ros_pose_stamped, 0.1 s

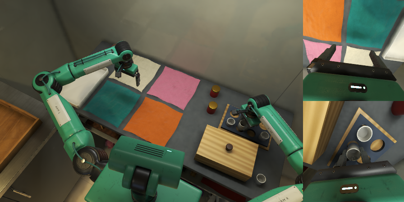R 649 -250 68, 0 0 -100, 71 71 0, 41. L 544 384 186, 0 0 -100, 0 100 0, 110. Base. Camera -57 -93 1132, 48 27 -84, 48 -88 -1
right_pose: {position: {x: 0.6485, y: -0.2504, z: 0.0677}, orientation: {x: 0.382, y: 0.924, z: 0.002, w: 0.001}}
right_gripper: {position: 0.0409}
left_pose: {position: {x: 0.5442, y: 0.3845, z: 0.1864}, orientation: {x: 0.000, y: -1.000, z: 0.001, w: 0.001}}
left_gripper: {position: 0.1100}
base: {forward: 0.0000, left: 0.0000, turn_left: 0.000}

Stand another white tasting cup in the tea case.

right_pose: {position: {x: 0.6485, y: -0.2503, z: 0.0678}, orientation: {x: 0.382, y: 0.924, z: 0.002, w: 0.001}}
right_gripper: {position: 0.0349}
left_pose: {position: {x: 0.5442, y: 0.3843, z: 0.1866}, orientation: {x: 0.000, y: -1.000, z: 0.000, w: 0.001}}
